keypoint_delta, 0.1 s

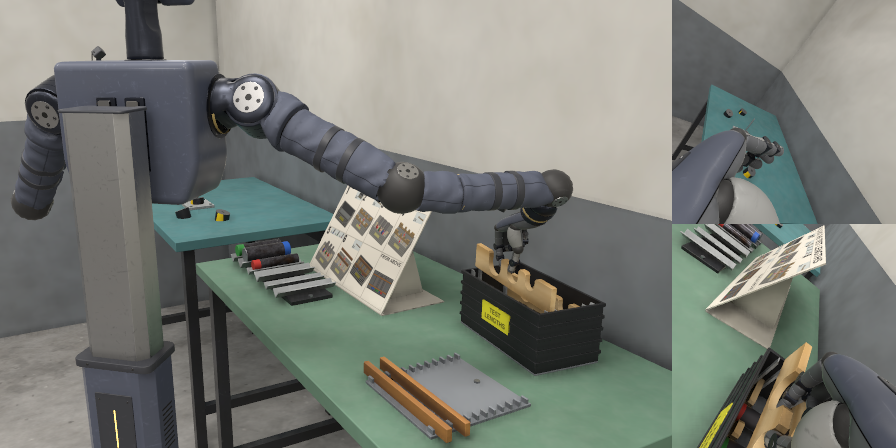R 368 455 1343, -2 100 4, -35 -5 94, 10, tips 15 30 124, 15 64 126, 7 45 63, -10 43 56, -22 41 51. L -533 127 1883, 84 24 49, 50 1 -87, 96, tips 15 12 123, 21 -106 124, 4 -106 125, -13 -107 122, -28 -104 102. Base. Camera 637, 0 26 97, 100 1 0

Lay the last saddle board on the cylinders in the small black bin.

R498505504500499502506501485t501515496i502485496m500500500r500500500l500500500 L500500500
